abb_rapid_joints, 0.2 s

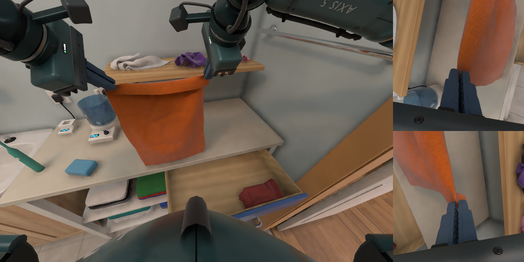R joints 116 27 -83 106 -96 86 -25, 481 -33 1277, 59 16 -79, 76 21 61, 3. L joints 116 66 -76 130 -91 85 -15, 416 209 1276, 65 -17 -74, -76 -20 -62, 3. Torso joints 472. Base. Head 0 43. Camera 112 0 1405, 73 0 -68, 0 -100 0
T_ROB_R: MoveAbsJ [116.2,27.5,-82.9,105.9,-96.4,85.6,-24.8], vmax, fine, tool0;
T_ROB_R: g_MoveTo 3.1;
T_ROB_L: MoveAbsJ [116.1,65.6,-76.3,129.8,-90.6,84.9,-15.2], vmax, fine, tool0;
T_ROB_L: g_MoveTo 3.4;
Set_torso [471.5];
Set_base [0.0,0.0,0.0];
Set_head [-0.1,42.9];

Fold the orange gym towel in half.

T_ROB_R: MoveAbsJ [114.0,26.9,-84.5,105.1,-99.7,83.2,-24.8], vmax, fine, tool0;
T_ROB_R: g_MoveTo 3.6;
T_ROB_L: MoveAbsJ [112.8,66.5,-77.8,129.5,-94.6,81.5,-16.9], vmax, fine, tool0;
T_ROB_L: g_MoveTo 3.7;
Set_base [0.1,0.0,0.0];
